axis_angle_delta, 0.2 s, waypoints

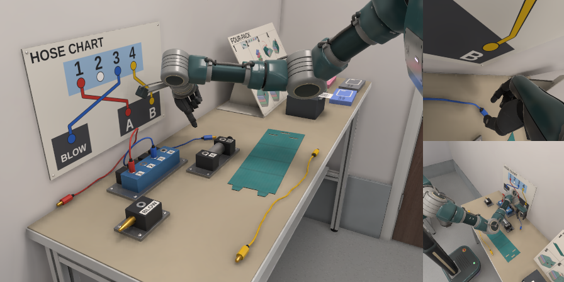R 578 -341 77, -31 -20 -93, 51 -86 1, 15, tips 15 25 124, 15 68 125, 7 43 74, -10 40 66, -21 39 59. Base. Camera 232 612 488, 26 -87 -43, -96 -29 0

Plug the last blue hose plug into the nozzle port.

position: -0.5 -1.7 -1.5; rotation: -0.43 0.89 -0.17 8.5; gripper: 1.5; thumb: 0.0 0.0 0.0; index: 0.0 0.0 0.0; middle: 0.0 0.1 0.0; ring: 0.0 0.0 0.0; little: 0.1 0.0 0.0
base: 0.0 0.0 0.0
